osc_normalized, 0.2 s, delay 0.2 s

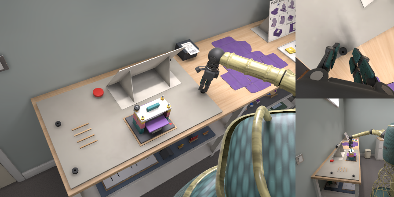R 571 -701 66, 0 0 -100, 53 -85 0, 40. Base. Camera 130 248 1097, 43 -46 -78, -65 -76 10

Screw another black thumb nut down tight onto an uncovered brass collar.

[-0.005, 0.004, -0.012, 0.000, 0.000, 0.000, 0.28, 0.000, 0.000, 0.000]
